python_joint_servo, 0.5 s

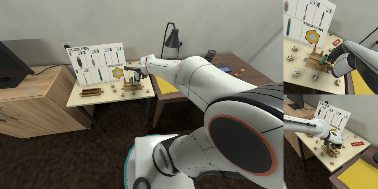R joints -13 -9 127 -10 26 16, 558 149 86, 3 20 -98, 100 -5 2, 20, tips 21 46 176, 33 87 178, 9 87 178, -14 57 93, -30 56 84. Torso joints 305. Base. Camera 16 151 605, 62 -5 -78, -7 -100 0
arm.servo_j([-0.232, -0.157, 2.211, -0.168, 0.458, 0.274])
arm.gripper.move(0.020)
arm.move_thumb(0.021, 0.046, 0.176)
arm.move_index(0.033, 0.087, 0.178)
arm.move_middle(0.009, 0.087, 0.178)
arm.move_ring(-0.014, 0.057, 0.093)
arm.move_little(-0.030, 0.056, 0.084)
torso.move(0.305)
base.move(0.000, 0.000, 0.000)

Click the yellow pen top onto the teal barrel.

arm.servo_j([-0.284, -0.072, 2.199, -0.464, 0.475, 0.383])
arm.move_middle(0.009, 0.088, 0.178)
arm.move_little(-0.030, 0.055, 0.084)
